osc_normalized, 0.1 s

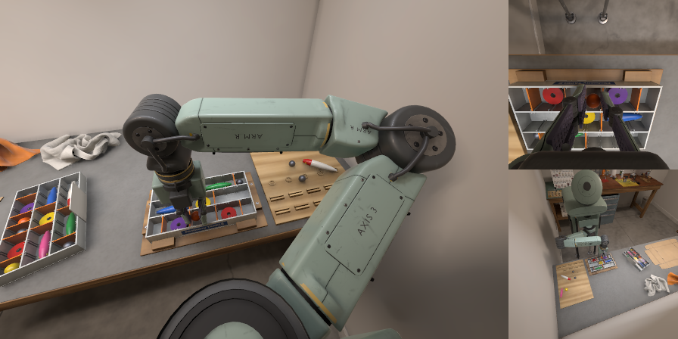R 498 59 860, 0 0 -100, 0 100 0, 24. Base. Head -14 46. Camera 234 -20 1261, 67 -17 -72, -24 -97 0

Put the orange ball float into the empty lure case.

[0.001, 0.000, -0.002, 0.000, 0.000, 0.000, 0.68, 0.000, 0.000, 0.000, 0.000, 0.000]
